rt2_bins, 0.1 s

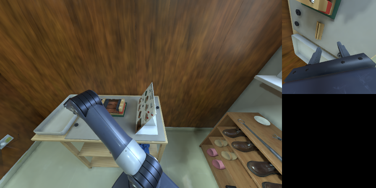R 738 25 933, 41 -21 -88, -88 15 -45, 55. Base. Camera 1 91 1566, 54 -58 -61, -73 -68 0

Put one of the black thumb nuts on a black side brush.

0 129 136 126 120 132 153 127 128 128 128
